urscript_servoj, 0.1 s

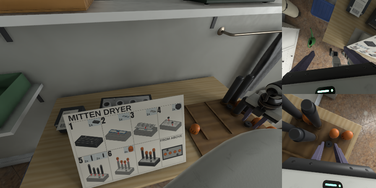R joints 107 125 -118 97 -117 73 74, 149 -713 47, -2 -27 -96, -100 8 0, 42. L joints 115 60 -96 117 108 -98 69, 381 260 275, 0 0 -100, 20 -98 0, 128. Torso joints 394. Base. Head -32 42. Camera 141 -44 570, 63 -39 -67, -53 -85 0
servoj([1.8739, 2.1862, -2.0528, 1.6981, -2.0485, 1.2815, 1.2923]) # right
rq_move(172) # right
servoj([2.0015, 1.0494, -1.6827, 2.0490, 1.8826, -1.7063, 1.2075]) # left
rq_move(0) # left
set_torso([0.394])
set_base([0.000, 0.000, 0.0000])
set_head([-0.5588, 0.7339])

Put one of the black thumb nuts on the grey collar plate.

servoj([1.8802, 2.1764, -2.0933, 1.6738, -2.0524, 1.2427, 1.2956]) # right
set_base([0.000, 0.000, 0.0001])
